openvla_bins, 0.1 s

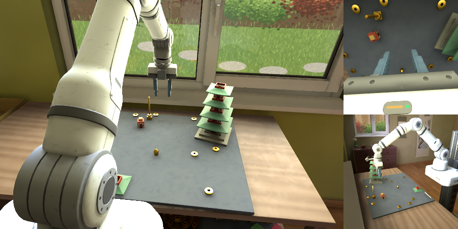R -38 -89 941, -2 86 51, 100 4 -4, 44. Base. Camera 600, 2 -86 -51

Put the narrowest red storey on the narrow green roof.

113 137 136 128 123 124 102 128 128 128
